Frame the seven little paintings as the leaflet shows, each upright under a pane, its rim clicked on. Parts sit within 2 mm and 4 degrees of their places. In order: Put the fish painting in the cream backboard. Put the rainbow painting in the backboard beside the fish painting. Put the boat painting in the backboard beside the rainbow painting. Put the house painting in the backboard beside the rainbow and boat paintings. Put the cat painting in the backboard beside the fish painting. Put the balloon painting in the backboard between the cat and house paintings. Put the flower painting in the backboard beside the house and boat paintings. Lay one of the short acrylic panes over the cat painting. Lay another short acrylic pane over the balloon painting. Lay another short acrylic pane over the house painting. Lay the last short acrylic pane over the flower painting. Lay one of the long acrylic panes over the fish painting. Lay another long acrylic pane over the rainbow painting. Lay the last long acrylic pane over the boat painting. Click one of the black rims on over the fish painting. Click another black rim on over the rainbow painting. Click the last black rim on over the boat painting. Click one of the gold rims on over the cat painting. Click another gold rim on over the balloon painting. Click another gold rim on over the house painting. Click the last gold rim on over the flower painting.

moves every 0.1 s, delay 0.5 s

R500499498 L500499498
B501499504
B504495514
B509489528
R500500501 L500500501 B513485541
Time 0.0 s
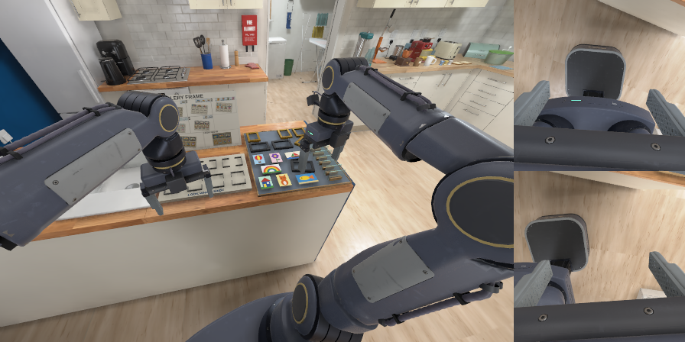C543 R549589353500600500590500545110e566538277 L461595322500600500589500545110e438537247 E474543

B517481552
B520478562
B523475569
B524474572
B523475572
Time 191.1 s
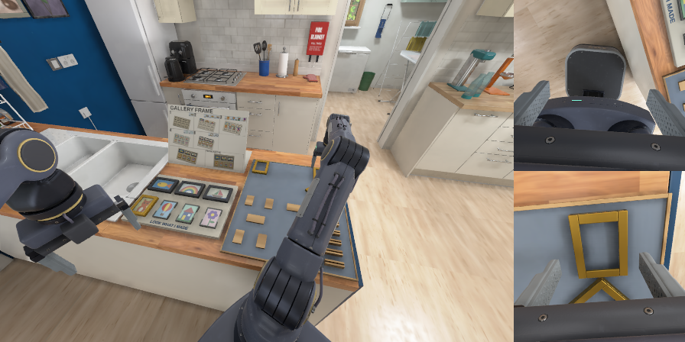C542 R582647417499600500598501481088e559574343 L428595296500600500564500577110e436537217 E450542

R499499499
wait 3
R500506499
R500512499
R500517498
R500518499
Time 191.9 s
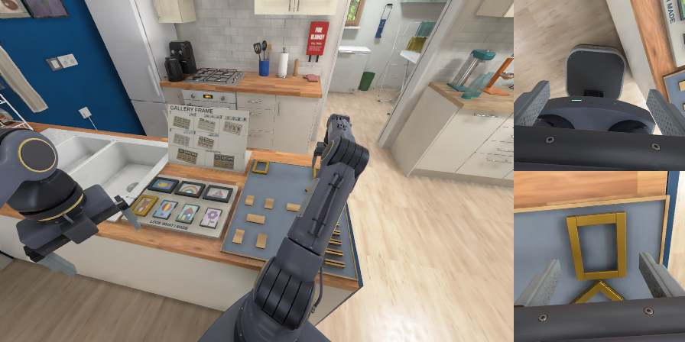C542 R583647417500600500598500481088e559574344 L428595296500600500564500577110e437537217 E450542

R500516499
R500513499
R500508498
R500504498500501500474
R500501499
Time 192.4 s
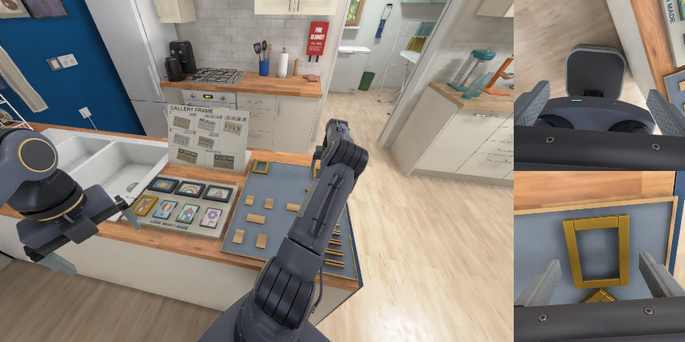C542 R583655417500600500598500481088e560577345 L428595296500600500564500577110e437537217 E450542

R500500499
hold
hold
hold
R499497499
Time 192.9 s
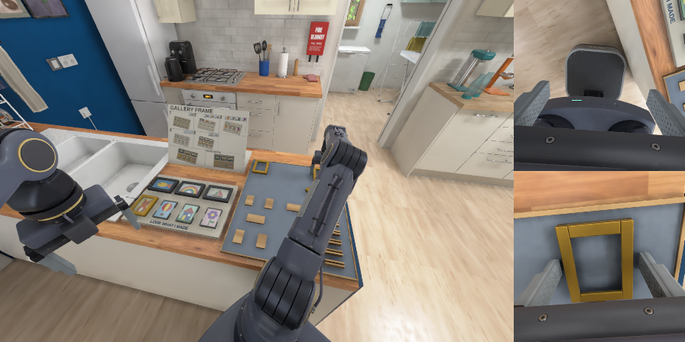C542 R583659417500600500598500480088e560578345 L428595296500600500564500577110e437537217 E450542

R498489498
R494480497
R480475492501499500500
R464475487
R450478483
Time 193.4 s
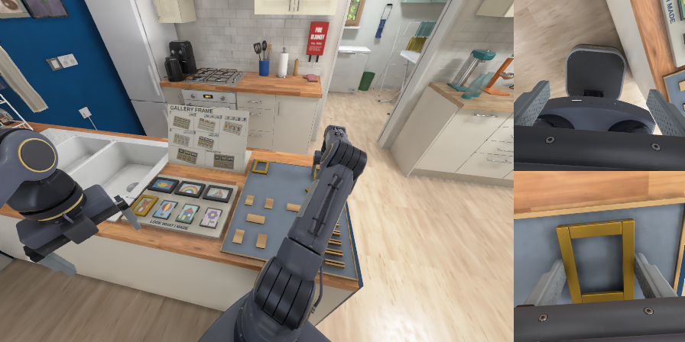C542 R583659417500600500598500480074e560578345 L428595296500600500564500577110e437537217 E450542

R442483481500500501500e483469480
R438486480501500502500e484472480
R437488479e483476482
R437491479
R436492479501500501500
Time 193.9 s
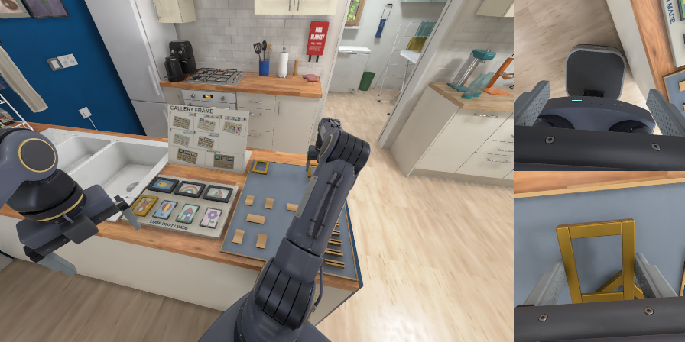C542 R571649414500600501598500481074e556568341 L428595296500600500564500577110e437537217 E450542

R437493479
R438494479
R438495480501500501500
R437496479501500502500
R436496478
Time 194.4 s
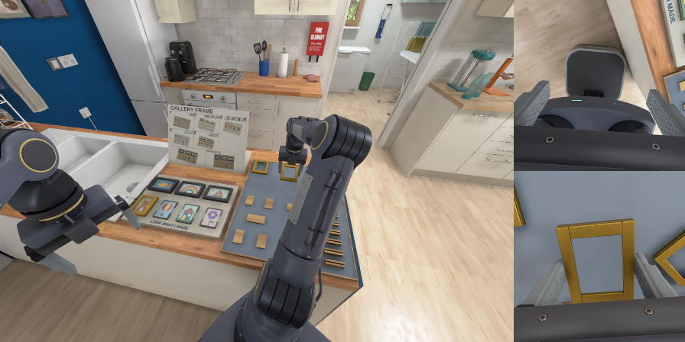C542 R533643402498600503598502480074e545552329 L428595296500600500564500577110e437537218 E450542

R437497479501499501500e489503508
R437498479
R436498479501500501500
R436499479501500502500
R437500479
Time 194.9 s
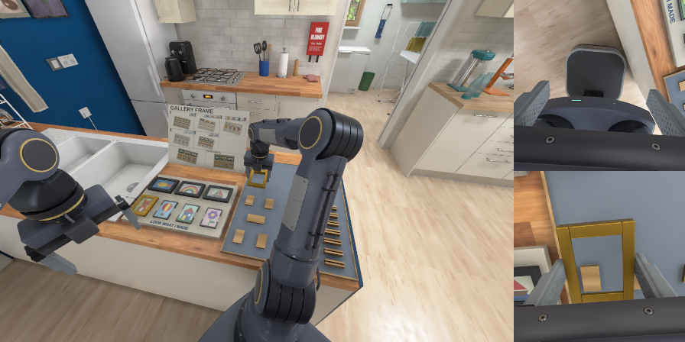C542 R502641392497600504598504480074e539548327 L428595296500600500564500577110e437537218 E450542

R437501479
R436502479501500501500
R438503480e463515515
R437504479501499502500e460517514
R440506480e457517510
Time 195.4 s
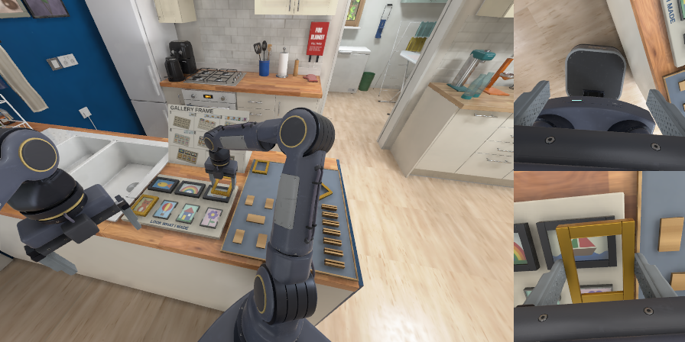C542 R464640379495600506598506481074e526552335 L428595296500600500564500577110e437537218 E450542

R446507481501500501500e457517505
R455510484502500501500e463517502
R465513488
R480514493
R491513496
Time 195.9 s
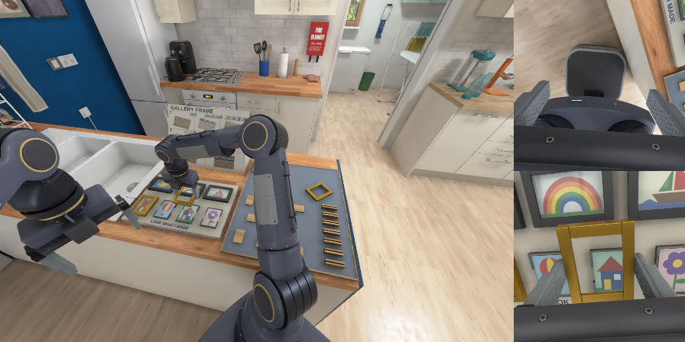C542 R429643368494600506598507482074e504560342 L428595296500600500564500577110e437537218 E450542

R498507499
hold
hold
hold
hold
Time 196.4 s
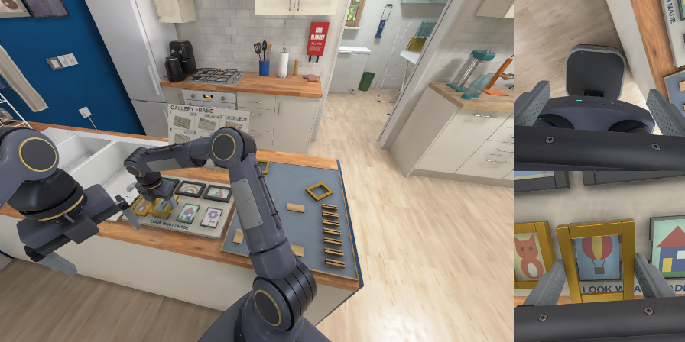C542 R414649363493599508598508482074e491566343 L428595296500600500564500577110e437537218 E450542

hold
hold
R501500499
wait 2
R501499499
hold
R501500499
R501502499
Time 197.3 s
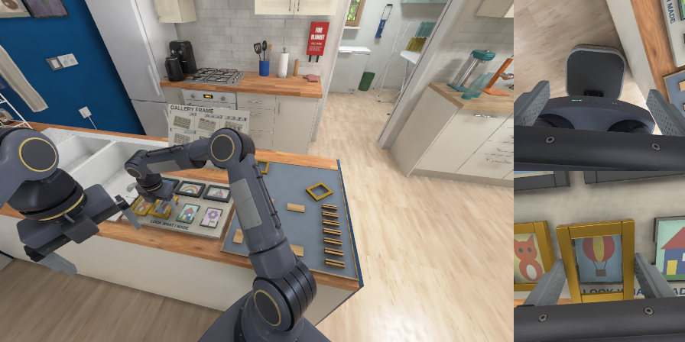C542 R413651363493599508598508482074e490567343 L428595296500600500564500577110e437537218 E450542

R500504499
R500505499
R500505499
R499503500
R499501502
R499501501498501499500
R500502500496501497500
